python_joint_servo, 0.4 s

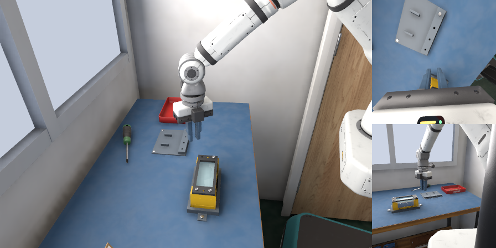R joints -24 41 92 0 48 67, 599 234 893, -1 -1 -100, -69 -72 1, 15. Torso joints 493. Camera 318 852 1371, 38 -76 -54, -90 -43 -3
arm.servo_j([-0.411, 0.718, 1.598, -0.005, 0.834, 1.175])
arm.gripper.move(0.015)
torso.move(0.493)

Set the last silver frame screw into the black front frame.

arm.servo_j([-0.242, 0.834, 1.488, -0.006, 0.825, 0.317])
